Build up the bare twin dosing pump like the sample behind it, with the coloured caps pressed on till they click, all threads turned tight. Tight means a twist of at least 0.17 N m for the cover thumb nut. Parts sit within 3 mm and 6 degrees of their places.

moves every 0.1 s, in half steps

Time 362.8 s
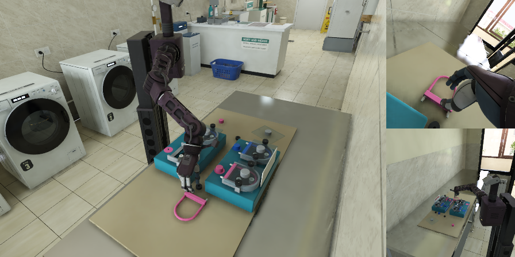C533 R499651394517598489446500416029t512518605i520560605m505559605r491534555l482533549e463583469

R499556504
R499556504
R499554504t500506500i499495500m500496500
R501540502
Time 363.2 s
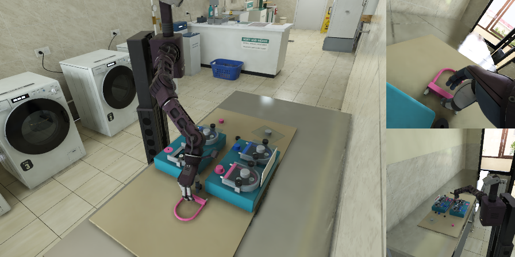C533 R499663394518598489446500416024t512521605i520558605m505558605r491534555l482533549e469588469

R501522504t500506500i500495500m500496500e526512503
R501508504t500505500i500495500m500496500
Rt500505500i500495500m500496500
Rt500505500i500495500m500496500
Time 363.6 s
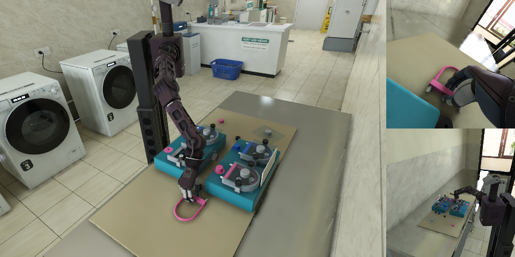C533 R499665394518598489446500416014t512526605i520553605m505553605r491534555l482533549e472589470

Rt500505500i500495500m500496500
Rt500500499i500500499m500495500
Rt501506498i499497499m500498499
Rt501513496i499495498m500497498r500500498l501500499
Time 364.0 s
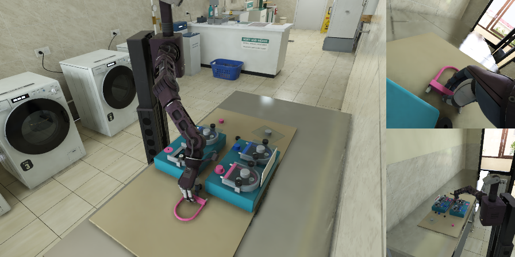C533 R499665394517598489446500416011t512527605i520551605m505550606r491534555l482533549e472589470

Rt502518494i499493498m500495497l501500498
Rr500500497
Ri499492498m499493497l501500498
Rt502515495r500500498l500500498
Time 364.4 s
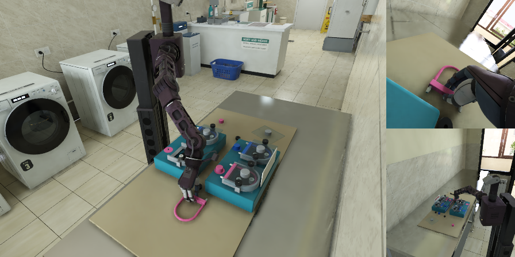C533 R499665394517598489446500416009t512529604i520551605m505551605r491534552l483533547e472589470

R498470507500496500500r500500498
R495418512500492500500
R487386528502472499500i498492497r500500498l500501498
R477390552502442499500
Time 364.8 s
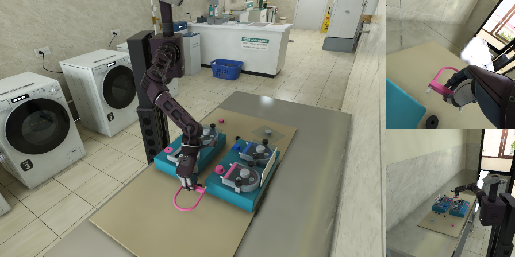C533 R498652396518598491453500412009t512529604i520551606m505551605r492534550l482534545e459582469

R467412575500420500500
R461438593498412499500r500501498l500501498e345476546
R458458607499410498500e364480555
R458470613502408499500e386474560
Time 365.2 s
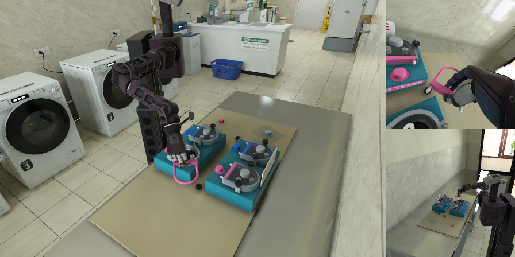C533 R490637416520598503517500401009t512529604i520551606m505551605r492535548l482535543e429576477

R458474613502408499500e405472561
R459478610500410500500t501515495r500501499e421486559
R464486603500416500500e434516553
R468502589502424499500e448540545
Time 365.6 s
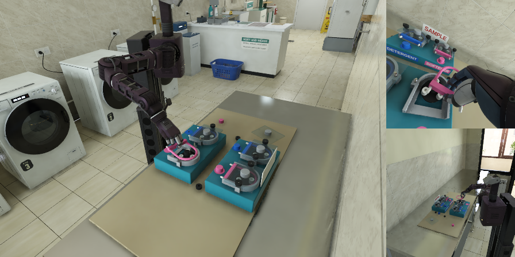C533 R482634435515598512564500424009t512529604i519551605m505551605r492535547l482535543e411573490

R480522563502442499500e471544524
R492536531502462499500
R501538510502480499500
R503528503
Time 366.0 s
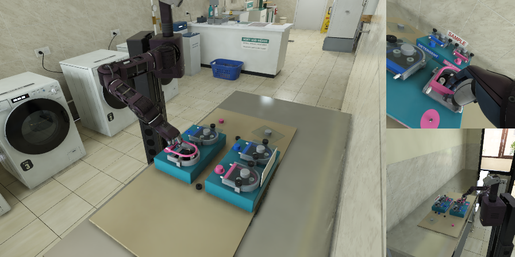C533 R479641443511598517584500446009t512529604i519551605m505551605r492535547l482535543e408581493

R502516501
hold
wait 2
R502500501
hold
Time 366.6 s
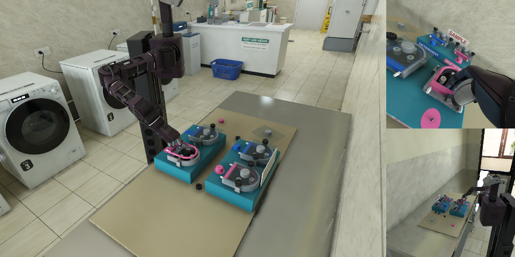C533 R479642443511598517584500446009t512529604i519551605m505551605r492535547l482535543e408582492

R502502501
hold
R505500503
hold
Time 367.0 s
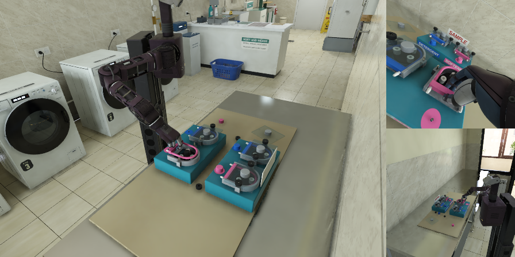C533 R479642443511598517584500446009t512529604i519551605m505551605r492535547l482535543e408582492

hold
hold
R501502502501502496500
R501504502500504494500
R502506501501504496500
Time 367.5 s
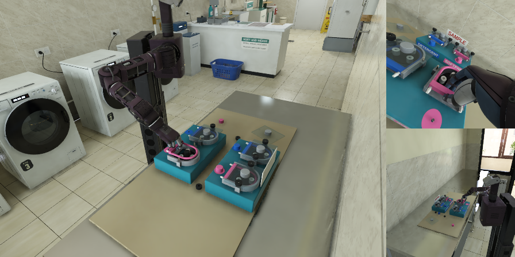C533 R479643443514597518584498445009t512529604i519551605m505551605r492535547l482535543e408583493

R502506501
R503508503
R503510503
hold
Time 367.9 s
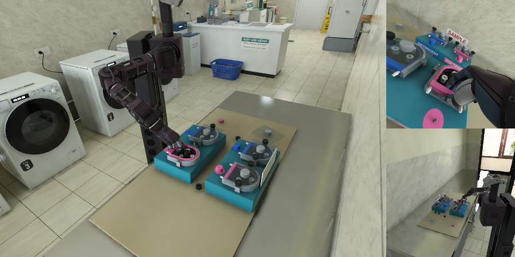C533 R479645443515597518583498445009t512529604i519550605m505551605r492535547l482535543e408584493

hold
hold
R502508501
R502514501t502511497i499494498m500495498
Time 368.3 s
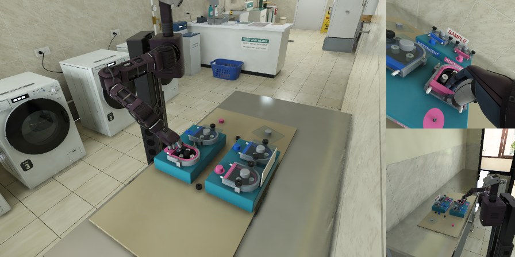C533 R479646443515597518583498445009t512529604i519550605m505551605r492535547l482535543e408585492

R502514501t501504499i500498499m500498499
R502508501t500499500i500501500m500501500
Rt500497500i500503500m500503500
Rt500496500i500504500m500504500
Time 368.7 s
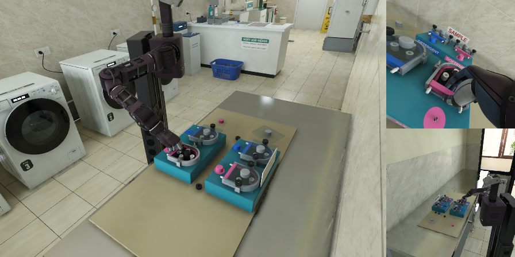C533 R479648443515597518583498445014t512526605i520553605m505553605r492535547l482535543e408586492

R503500503
Rt500497500m500501500r500500501l500499502
Rr500499503l500499503
Rl501498503
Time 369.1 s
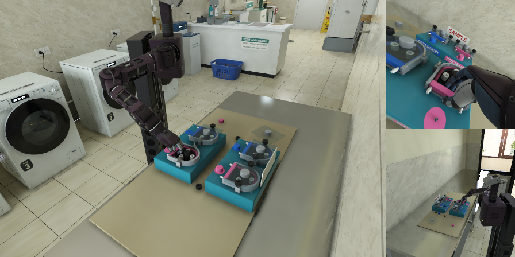C533 R480648443515597518583498445019t512523605i520555605m505555605r492535549l481534545e408586492

Rt501500500r500499505l501499504
R502482501t501491500i500509500m500509500r500499504l500500503
R505454503r500500504l500500503
R530434511496494501500m500508500r500500502
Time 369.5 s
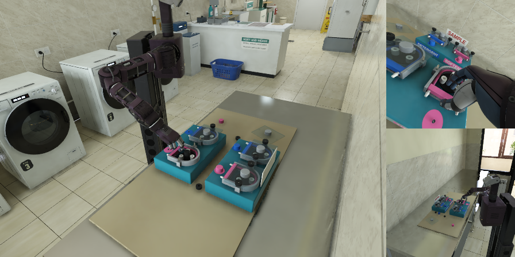C533 R480644443515597518583498445032t513517605i520562606m505561605r492534553l482533548e408584492

R570430522491484505500r500500502
R608450531486476510500l500500501
R632480537484472510500
R641506540484470509500e594494433
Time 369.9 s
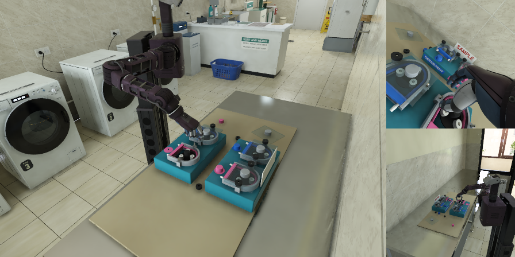C533 R501634449506599510592499460038t513514605i520564605m505565605r492534555l482533550e417575484

R641516540483470507500e600506440
R640516541483468505500e611514443
R636518542483470505500
R638514543480470503500
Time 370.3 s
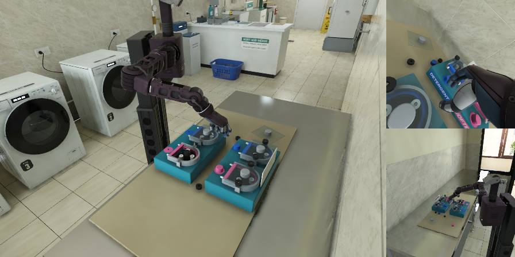C533 R526637455501600501598499478038t513514605i520564605m505565605r492534555l482533550e439578473

R638518542480470503500
R638518542482470503500
R635520540482470501500
R620530536481472499500
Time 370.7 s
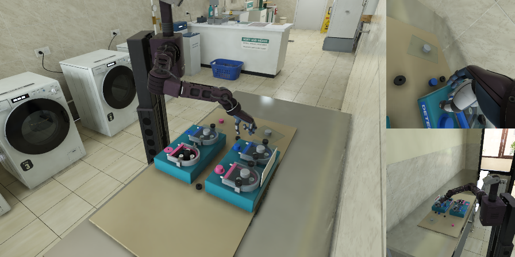C533 R557642464500599486600500502038t513514605i520564605m505565605r492534555l482533550e466581469

R593544529483476498500
R559552519487482499500
R525552508493490498500
R502542501498496499500
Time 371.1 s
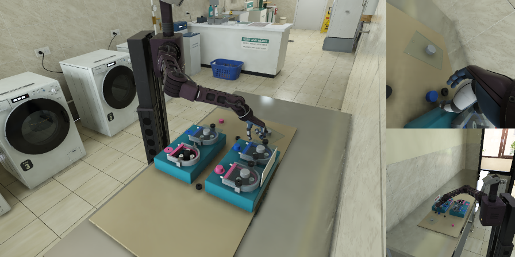C533 R568652466503598480599500513038t513514605i520564605m505565605r492534555l482533550e481586471

R496528501
R497514503
R499506502
hold
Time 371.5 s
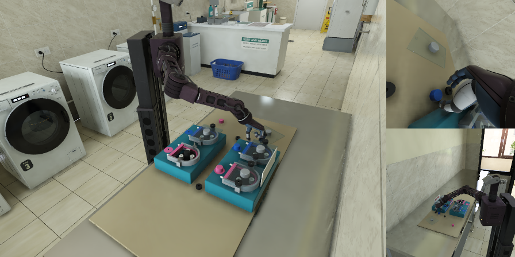C533 R568656466503598479599500513038t513514605i520564605m505565605r492534555l482533550e482587471

hold
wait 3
R497496503
hold
hold
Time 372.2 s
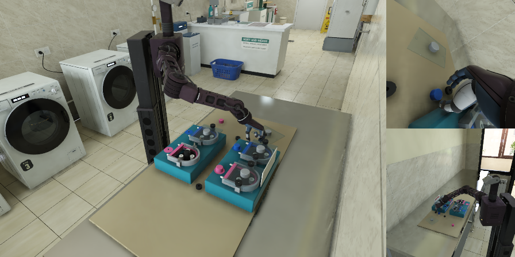C533 R567655466503598479599500513038t513514605i520564605m505565605r492534555l482533550e482587471

hold
R498530501498498501500
R496556501t500506500i500495500m500495500
R497552503
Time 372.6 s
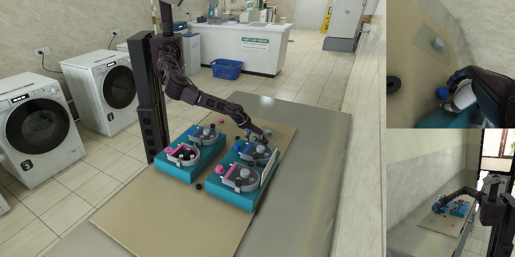C533 R567661466502598479599500514036t513515605i520563605m505564605r492534555l482533550e483589472

R499528502t500506500i500495500m500495500
Rt500505500i500494500m500495500
Rt500505500i500495500m500495500
Rt500500499i500499500m500495500
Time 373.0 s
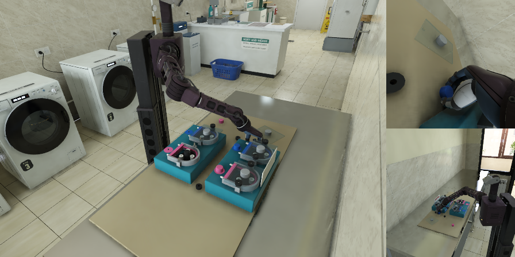C533 R567665466503598479599500514023t513521605i520557606m505557605r492534555l482533550e484590472

Rm500495500
Rt500506499i500496499m500499499
Rt501513497i499493498m500498498r500500498l501500498
Rt501512498i499494499
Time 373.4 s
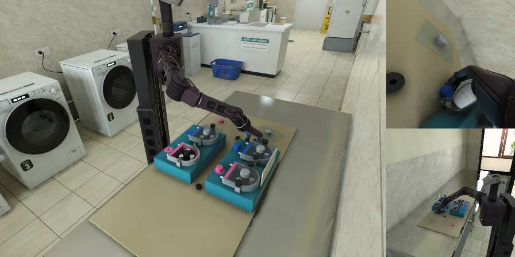C533 R567665466503598479599500514022t512522604i520556605m505556605r492534554l482533549e484590472

Rt501511498i499494499m500496499r500500497
Rt501512498l500500498
Ri499493498r500500498
Rt501512497i499492498m500495498r500500498l500500498
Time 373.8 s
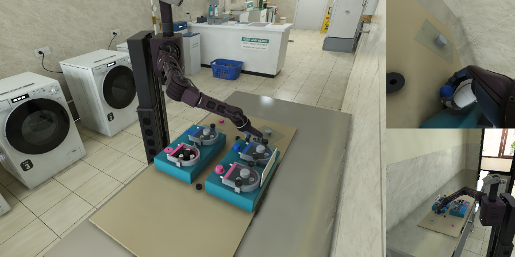C533 R567664466503598479599500514021t512522605i520557606m505556605r492534552l482533547e484590472

R499484502r500500498l501501498
R499454502r500500498
R493418504499488498500t502513496r500500498l500500498
R483386507500466500500r500500498l500500498
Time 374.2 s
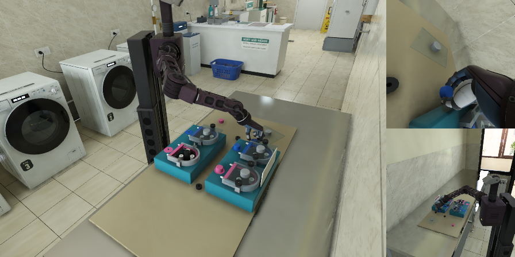C533 R566653466504598479598500519021t512522605i520556606m505555605r492534549l482534544e481587471

R456384512500444500500t502514496i499492498m500495498r500501498
R420400519500428500500t502515496i499491498m500494498l500501499
R387432526500418500500
R369462529500414500500r499501499
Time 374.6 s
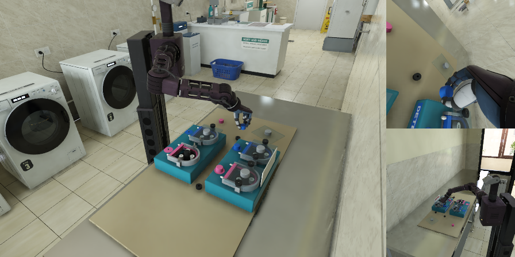C533 R550636470514597482577501564021t513522604i520556606m505555605r492535548l482535543e465581469

R361482531502412501500i498491497
R359490532502414501500
R359492532501414502500
R361492531501414502500
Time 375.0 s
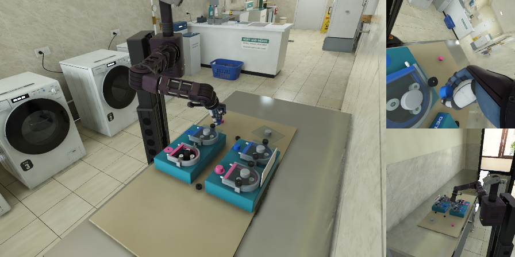C533 R522634476522597493528501596021t513522605i520556605m505555605r491535547l482535543e448576470

R369494529501418502500e440504514
R383498526501428502500e450498516
R397504524501434502500e464472514
R412518520501438504500e488450508
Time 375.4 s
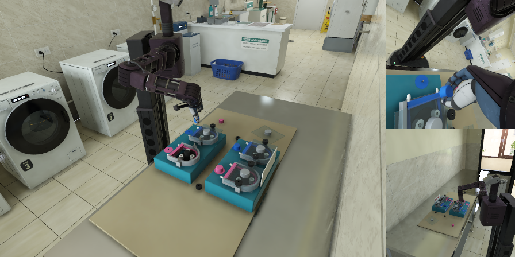C533 R501633481523597502485501599021t513522605i520556605m505555605r491535547l482535543e437574474

R426538518501440504500e507456502
R453552511499456504500e522472496
R479554506499474502500e529490492
R497540503
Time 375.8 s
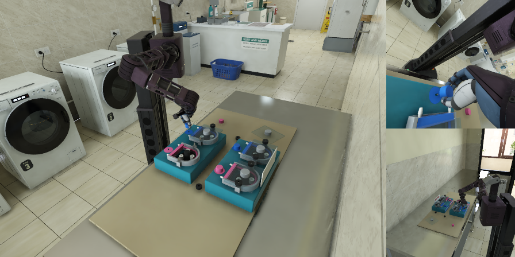C533 R491642484520598509455501589021t513522605i520556605m505555605r491535547l482535543e439567473

R501526502
R501512502500500500500
R501506502
hold
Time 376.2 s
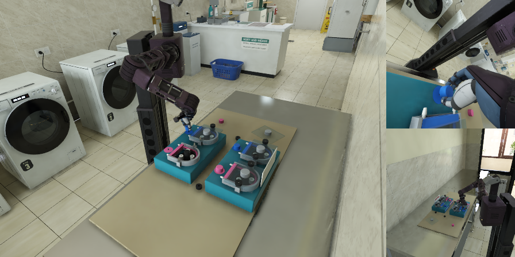C533 R491646484520598510454501589021t513522605i520556605m505555605r491535547l482535543e441568473

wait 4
R502500501
R504500501
hold
hold
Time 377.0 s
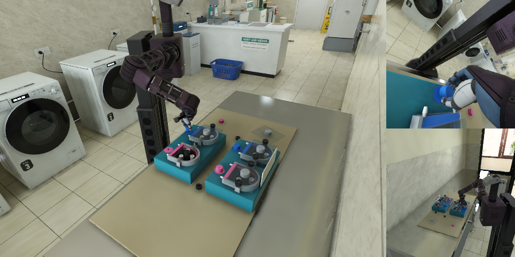C533 R491646483519598510454501589021t513522605i520556605m505555605r491535547l482535543e441568473

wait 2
R502502501
R502506501
R501508502
R501510502
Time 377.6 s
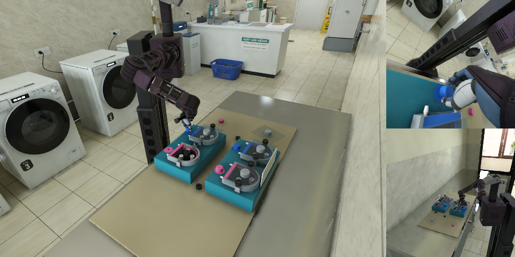C533 R491647483520598509454501589021t513522605i520556605m505555605r491535547l482535543e442569472

R501510504
R501506504
hold
hold
R501502502
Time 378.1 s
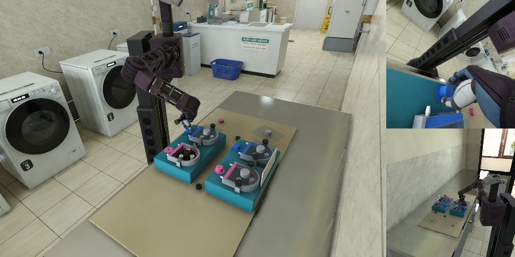C533 R491648483519598509454501589021t513522605i520556605m505555605r491535547l482535543e443569472

R501504502t501512497i499493498m500496498r500501500
R501504502t500504499i500498499m500499499
R502502501t500499500i500501500m500501500r500499500
Rt500497500i500503500m500503500r500499500
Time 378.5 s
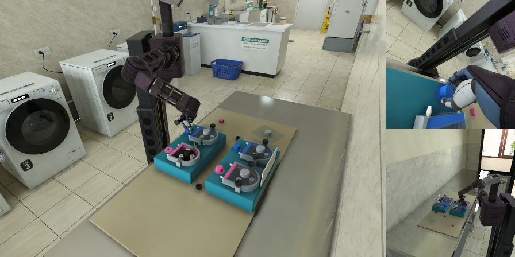C533 R491649483519598510454501589023t513521605i520557605m505556605r491536547l482535543e443570472

R501500502t500497500i500504500m500504500
Rm500503500
Ri500501500r500500501l500500501
Rl501498502
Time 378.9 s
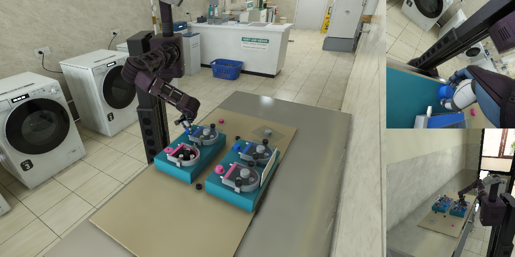C533 R491649483520598510454501589029t512519605i520561605m505560605r492535548l482535543e443570472

Rr500499505l500499504
Rr500499504l500499503
R503490503495512512500
R505474503487534535500r500500502l500500501e516486498
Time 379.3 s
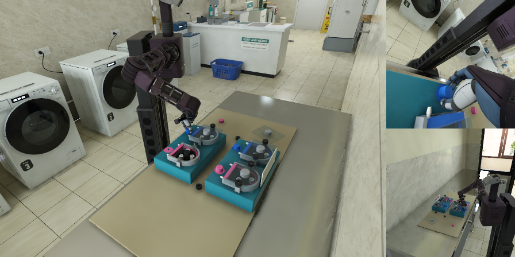C533 R491648483515599506459500591029t512518605i520560605m505560605r492534552l482533547e443569472

R505470505486540539500t500512500i500488500m500489501r500500504l501500503e518484497
R503482505490524525500r500500503e514486498
Rt500505500i500495500m500496500
R500498500t501512496i499494498m500495497r500500499
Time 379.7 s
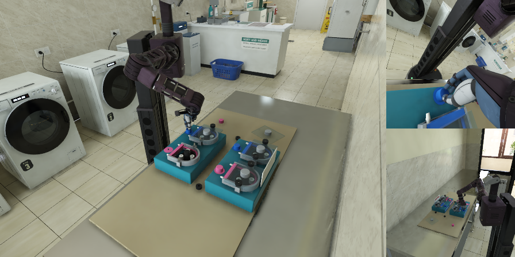C533 R491645484499600500473500596011t512528605i520551605m505551605r492534555l482533550e446567472

Rt500503500i500497500m500497500r500500501
Rt501510496i499494498m499493498r500500499
Rt502519491i498490496m499489495r500500498l500500498
Rt500497501i500501500m500501500r500500501l500500501
